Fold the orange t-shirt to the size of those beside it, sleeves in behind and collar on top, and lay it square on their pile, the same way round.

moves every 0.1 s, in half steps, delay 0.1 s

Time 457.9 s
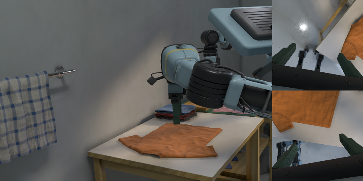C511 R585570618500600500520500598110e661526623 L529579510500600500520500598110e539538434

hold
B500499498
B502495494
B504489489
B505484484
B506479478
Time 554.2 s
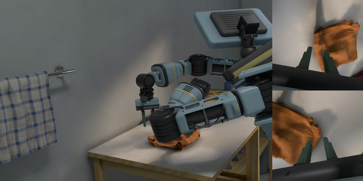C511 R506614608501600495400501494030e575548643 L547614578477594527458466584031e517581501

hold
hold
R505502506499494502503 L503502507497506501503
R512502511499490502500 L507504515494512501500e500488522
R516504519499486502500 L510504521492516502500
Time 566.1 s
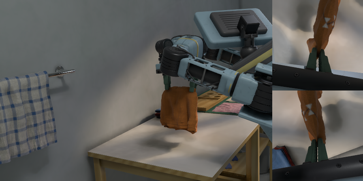C511 R533576631501599485433490426004e602533672 L560575606482598502567511573008e532532538

hold
hold
hold
hold
hold
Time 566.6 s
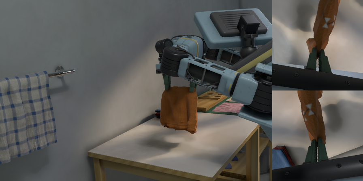C511 R533576631501599485433490426004e602533672 L560575606482598502567511573008e532532538

hold
R503498502500508500500 L498500496502508501500
R509498504500516500500 L494500491502516501500
R513500506500520500500 L491500489500520500500
R516500509500522500500e521492512 L491500489500522500500
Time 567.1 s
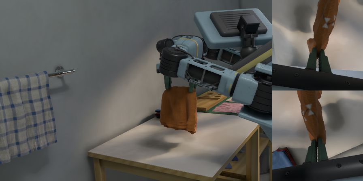C511 R535576632500599485426490433004e604533673 L559575604482598504574511567008e530532536

R519500508500524500500e525488513 L491500489500526500500
R520500506500526500500 L490498486500528500500
R520500506501530498500 L489498485498528499500
R520498506501532498500 L489500485498530499500
R523498506500532500500 L489500488500532500500
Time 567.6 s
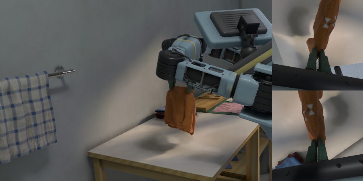C511 R540576633496599486412490454004e610531677 L556575601484598508588511546008e526535531

R525500505500532500500 L491500489500534500500
R525500503498532499500 L490500490500534500500
R525500503498532499500e528490509 L490500490500534500500e487506477
R526500501500532500500 L488500492500532500500e489506478
R526498498500534500500 L488500492500532500500e491506482
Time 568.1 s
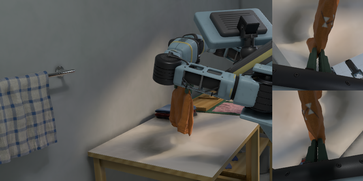C511 R547576634492599487402490483004e618530680 L553575598487598513598511517008e523537525

R526500498500532500500 L487500494500532500500
R526500498501530498500e519506511 L485500497500530500500
R526500498501530498500e514514512 L487500498500530500500
R523500499500528500500 L488500499500528500500
R521500498498526499500 L488500499500526500500
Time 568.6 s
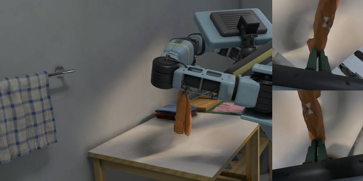C511 R554576634489599491401490511004e623531683 L550575597491598516599511489007e521540521

R519500496498524499500 L489500502500524500500
R518500495500520500500 L489498502500520500500
R515500496500516500500e506502502 L492500502500516500500
R508500498500510500500e503506502 L496500499500510500500
R503500499e500502500
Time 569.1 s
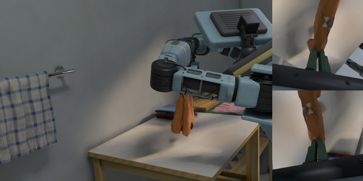C511 R558576633488599492404490527004e626531683 L547575598494598517596511473007e520542520

Re502500501
hold
hold
hold
B501498498
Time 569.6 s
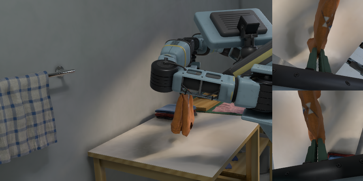C511 R558576633487599492404490528004e626531684 L547575598494598517595511472007e520542520

B503493493
L501500503 B506487488
B508481483
B511476478
B512472473
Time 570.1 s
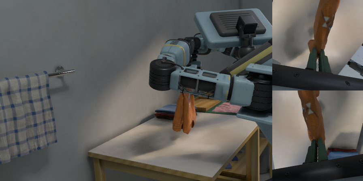C511 R563576645487599493406490533004e633531693 L550575611495598518594511468007e519542535

B514469470
B515466467
B515464466
B515463466
B516464466
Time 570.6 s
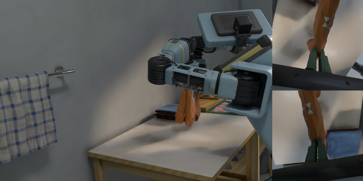C511 R577576674486599494411490544004e653531713 L561575641497598518589511456007e520542570

B515465466
B514467469
B513470472
B511474475
B509479480
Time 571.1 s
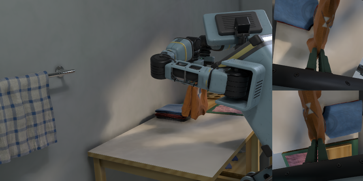C511 R592576698486599496416490553004e670531726 L572575667499598518584511447007e524542597

B507485485
B505490490
hold
hold
hold
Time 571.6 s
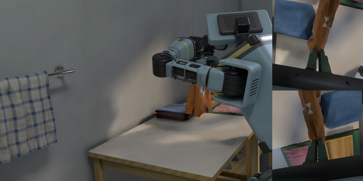C511 R598576706485599496418490556004e679531733 L577575676500598518582511444007e527542611

hold
hold
hold
hold
hold
hold
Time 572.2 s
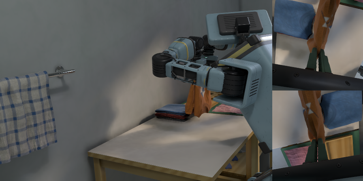C511 R598576706486599496418490556004e679531733 L577575676500598518582511444007e527542610

hold
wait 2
R495502504 L495502504
R489506509 L489506509
R485510511 L483510510
R483510515 L482510512
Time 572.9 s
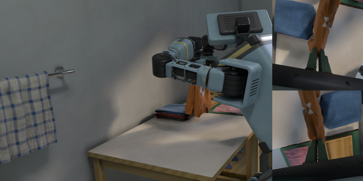C511 R597576707486599496418490556004e678531733 L576575677500598518582511444007e526542611

R481508514 L481510514
R480510515502502501500 L480510515
R478512519 L477512516501502498500
R475512519 L476512517
R472510520 L472512520
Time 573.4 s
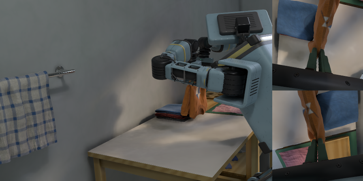C511 R592579711485599497418489557004e674533733 L571578680500598518582510444007e526545610

R474510521 L471510521
R471512524e478498497 L471510521
R469512525 L470512523
R467510523 L467512526
R466512525 L466512525
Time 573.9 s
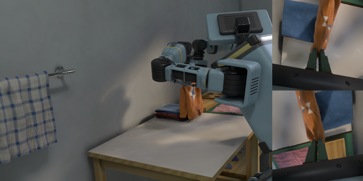C511 R584582717485599497418490557004e668534733 L563581686501598519582510443007e525548611

R466514525 L466514525502500501500
R466516525502500501500 L464516524
R467520523 L465518522501500503500e502504504
R467522523502500501500e472508495 L467522523e503504502
R467524523503500502500 L467524523503500502500
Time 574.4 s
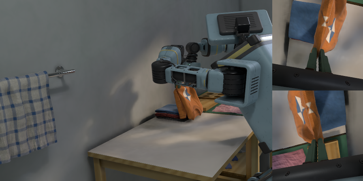C511 R574587724485599497418489556004e658537732 L553586693500598519582511443007e526550612

R465526522 L467526523
R468532522 L468530522501500503500
R468528522501500503500 L468528522501500503500
R471528521502500504500 L471528521502500504500
R472528520502502504500 L472528520
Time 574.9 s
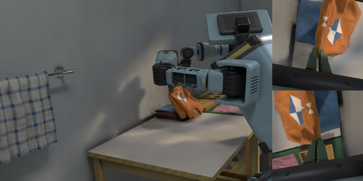C511 R565594730483599499418487556004e651542731 L544593699498598520582513444007e527554614

R473526518502502504500 L471528517502500504500
R475526519502500504500 L473526518504500505500
R476524517504500505500e482506495 L476524517
R477524516 L477524516503502502500
R478522514503500502500 L478524514502502504500
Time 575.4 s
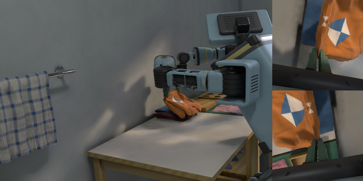C511 R558602734480598501419483556004e646545730 L537600704495597522581516444007e528558616

R480524515503500502500 L479522512502500504500
R481520514502500504500 L482520512502500504500
R485520511502500504500 L483520510502500504500
R486518510 L485518511
R489514509 L489514509503500502500
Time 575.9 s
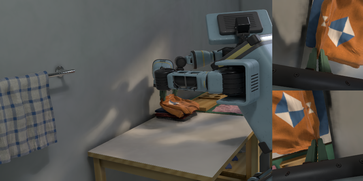C511 R553607738478597503419480555004e642549728 L532606708493597524580520444007e530561618

R492510504502500501500 L492508504
hold
R500500500 L500500500
hold
hold
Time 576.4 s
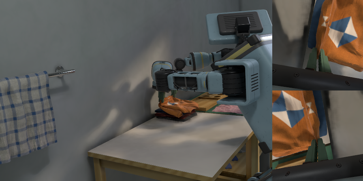C511 R552609739477597503419479555004e641550728 L531608708492597525580521444007e530561617

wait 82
R499500502 L499500502
R497502505 L498504503
R494506505 L495506504
R492508504 L495508504500498500500
R492508504499498502500 L494508505
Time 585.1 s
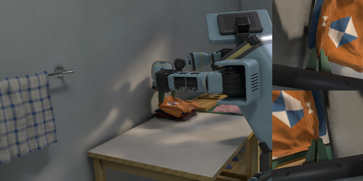C511 R551610740477597503419479555004e640551728 L530609709492597525581521445007e530562618

R494508505 L494508505
R494508505 L493506503
R494508505 L493506503500498500500
R492508504501498498500 L493508503
R494508505 L495508504499498502500
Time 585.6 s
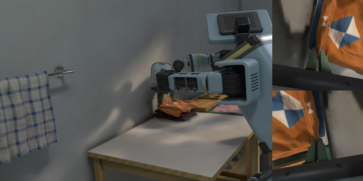C511 R549612741477597502419479555004e638552727 L529611710492597525581521446007e531563619

R494508505502498501500 L495508504
R494510505 L497508505
R494510505 L495510504e502496501
R495510504 L493510503
R495510504 L493510503
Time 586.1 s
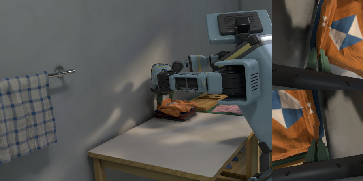C511 R548614742477597503418479553004e636554726 L528613711491597524582521446007e532563620

R495510504500500500500 L498510503500498500500
R495510504 L496510502
R495508504 L496510502
R496506502
L499502502
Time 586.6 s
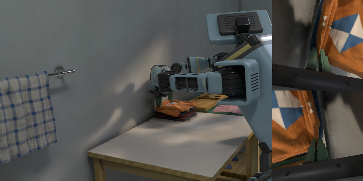C511 R546617743477597503418479553004e634556725 L527616712491597524582521447007e533564621

hold
hold
hold
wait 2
R500500500502500501510 L500500500502500501500
R500500500502500504509 L500500500503500502506
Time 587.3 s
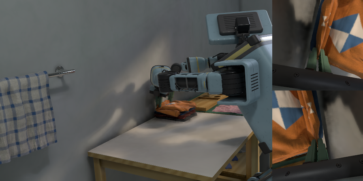C511 R546617743477597503418479553007e634556725 L527616712491597524582521447007e533564621

R499498502502500504500 L497500501504500505500
R499496502502500504504 L497498501503500507509
R499496502504500505500 L499496502504500505500
R498496503504500508500 L498496503504500505500
R495494504504500508500e511490505 L495496504504500508500
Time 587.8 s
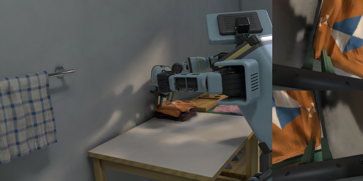C511 R546616743473596505419475552017e636556726 L526615712487595527582525448018e532564620

R492494504506500509500 L495494504506500509500
R491492506508500510500 L492492504508500510500
R493492507508500513503 L491490506508500513500
R493488507508500513500 L491488506508500513500
R494486505507500512500 L492486504507500512500
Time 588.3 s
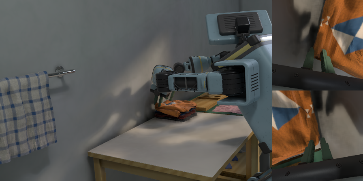C511 R544615745464593511421464551017e640554728 L524613713479592532579536450018e530563618

R498478503504500508500 L496480499504502508500
R502472501 L498472496
R506464502500502500500 L497466491
R511464505499502497500 L496462488499502497500
R513468506498502496500 L496468488498502496500
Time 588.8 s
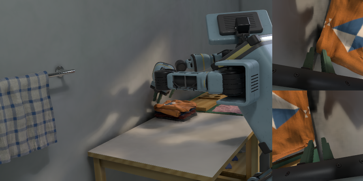C511 R544607746459590514424458550020e644550729 L523606713474590536576542450018e528559615

R515476506495500497500 L497476486497502493500
R519482504491500496500 L500482483497502491500
R522486503490500493500e508490503 L503486478495502489500
R524488500488500492500e511490502 L508490474496502488500
R528490498487498494500e514494507 L509490472496502488500
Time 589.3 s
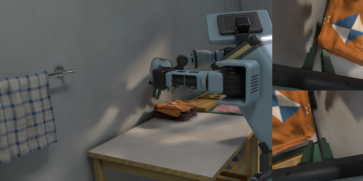C511 R549601747464593508422465552020e646548730 L523601708482592534578535448018e525557612

R534492497487498494500 L512492469496502488500
R535492495488498492500 L517492468496502488500
R536492493490500493500 L517494465496500488500
R537494492489500495500 L517494465495500489500e485494475
R541496494489500495500 L518496466495502489500
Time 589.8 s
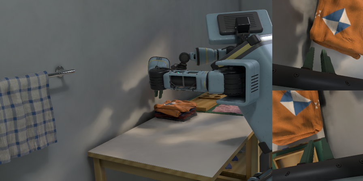C511 R558599745469595498420475555020e652547733 L527598699492595531581524446018e521557605

R541496494492498494500 L520496468497502491500
R538498494492498494500 L521498466497502491500
R534498492492498494500 L518498466498502492500
R532500493493500495500 L515500471497500493500
R528500495495500497500e524496504 L514500476497500493500
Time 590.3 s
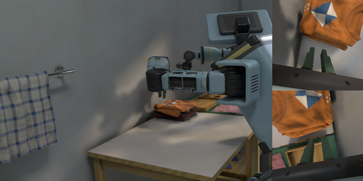C511 R568598744474596491419483556020e658548734 L531597691500596529581517444018e518558600

R517500497e516494501 L510500485
R506500499498500499500
hold
hold
R504508498497500501503 L502508497499500497505
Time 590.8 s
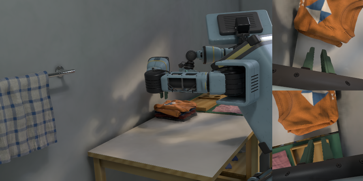C511 R572599743475596488419486556020e661547735 L533597688502596528582514444018e517558597

R508518496496500499506 L506520495502500494508
R509526494494500498500 L508528491504500491500
R508530491494500498504 L508530488504502491504
R511534491494500498500 L509534487505502489500
R512536489492500497504 L511538488505500489505
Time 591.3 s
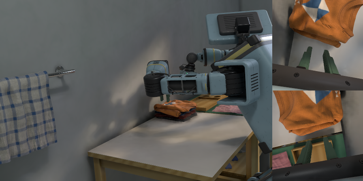C511 R573603742476596484418489557030e663550736 L535603686508595530582511444030e515563594

R514538490492500497500 L512540486505500489500e492526473
R514536490492498497504 L512540486506500487504e493526471
R514538490492498497500 L512538486506502487500
R512536489492500497504 L512538486505502489504
R512536489492500497500 L511536488505500489500
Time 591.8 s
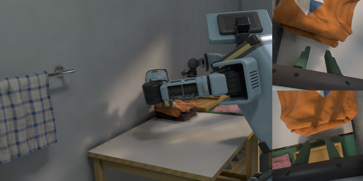C511 R577613739478595478418495557038e664555737 L538613682518592535582505444039e514570587

R510530492494500498500e502508501 L510532490504500491500
R509526494496500499500 L510528490506500492500
R506520495497500498500 L508522491505500493500
R505512496 L503512495
R501504498498500499503 L500504500501502498503
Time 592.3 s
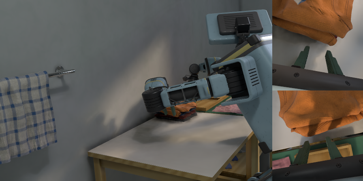C511 R580621737481594472418500557042e665559737 L540621679526588539583500444043e513578581

hold
hold
hold
hold
R500502500 L500502500
R500508500 L500506500
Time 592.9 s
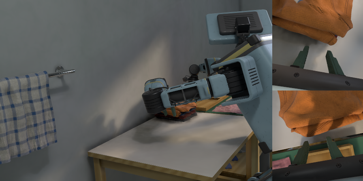C511 R580622737481594472418500557045e665559737 L540622680527588539582500443046e513578581

R500512500 L500510500
R500512500 L500512500
R500512500 L500512500
R500512500 L500512500
R500510500 L502510501501500498500
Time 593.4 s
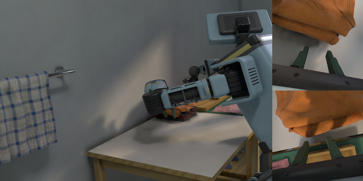C511 R580625737481594472418500557045e665560737 L540624680527588539582500443046e514579581

R500510500 L502510501
R500512500 L500510500
R500512500 L500512500
R500512500 L500512500
R500512500 L502510501
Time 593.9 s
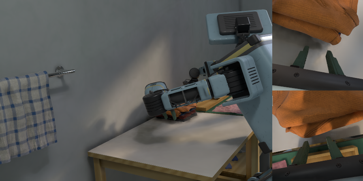C511 R580628737481594472418500557045e665562737 L540627680528588539582500443046e514581581

R500512500 L502510501503500499500
R499512502 L502510501
R500512500 L500510500
R500510500 L501510503501500498500
R500508500 L502508504
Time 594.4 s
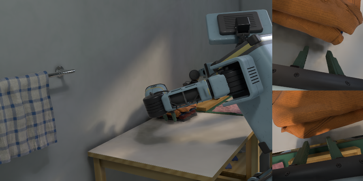C511 R580631737481594472418500557045e664563737 L541630680528587541582500443046e514582581

R498504499 L504504505
R498502496 L505502506
R497500493 L504502508
R496500492 L506502509
R495500494 L506500509e500494510
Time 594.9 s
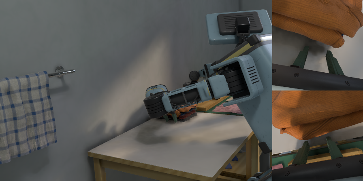C511 R579632736481594472418500557045e664564736 L542631682528587541582500443046e515583582

R495500494 L508500510
R495500494 L508500510
R495500494 L506500509
R496500492 L506500509
R496500492 L506500509
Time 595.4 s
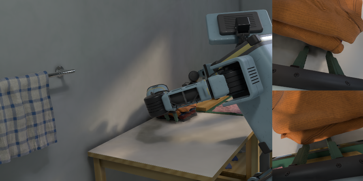C511 R578632734481594472418500557045e663564736 L544631684529587541582500443046e515583585

R496500492 L506498509
R495500494502500501500e493492500 L504498508499500502500
R496498495503500499500 L501496506495500504500
R499494497504500498500 L501494503491500506500
R498492499 L502492501491500506500
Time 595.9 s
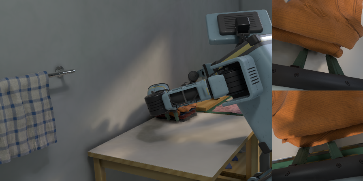C511 R577631732481595473418500557045e662562736 L545630686526589538582500443046e516581589

R498490499502500497500 L502492501494500505500
R498488499502500497500 L500490500495500504500
R498488499504500498500 L500490500495500504500
R500490500 L502490501493500503497
R501490498 L502488501495500504509
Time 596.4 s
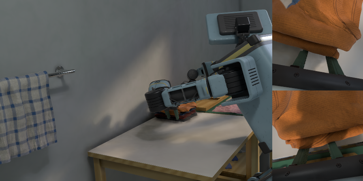C511 R576629732483596476418500557045e661561736 L545628686523591533582500443046e517579591

R501490498501500498500 L500488500495500504500
R498488499 L500490500495500504500
R498488499503500499500 L499490502495500504500
R500490500503500499500 L499488502496500502500
R500490500 L502488501496500502500
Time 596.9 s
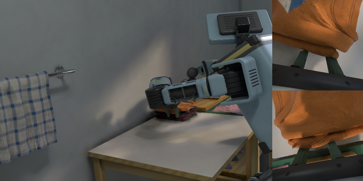C511 R576626732484596478418500557045e661559736 L545625687520594529582500443045e517576595

R500490500501500498500 L501490498496500502500
R500488500 L500490500496500502500
R500490500501500498500 L500490500496500502500
R500492500 L500492500
L500498500499500502500
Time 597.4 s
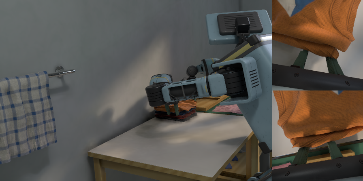C511 R576623732485596478418500557045e661557736 L545622686518595526582500443045e518574597

hold
hold
hold
R498500499503500499500 L502498501499500502500
R498498499504500498500 L501496503496500502500
R498496496505500496500 L501496503495500504500
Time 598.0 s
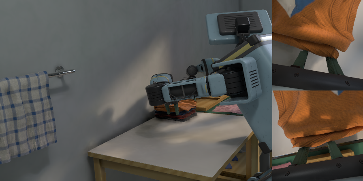C511 R576623732485597480418500557045e661557736 L545622687517595525582500443045e518573597

R498496496505500496500 L501496503494500505500
R498496496505500496500 L502494504492500504500
R498496496506500495500 L504494505492500504500
R496496495506500495500 L504496505492500504500
R495498494508500496500 L504498505493500507500
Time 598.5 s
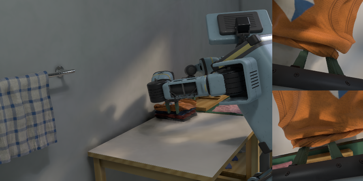C511 R576622731490598485418500557045e657555735 L546621688513598518582500443045e520571602

R496498495508500496500 L504498505491500506500
R496498495508500496500 L503498507491500506500
R496498492506500495500 L504498508491500506500
R496500492506500495500e483486493 L505500506491500506500e513484523
R496500495506500495500 L504500505491500506500
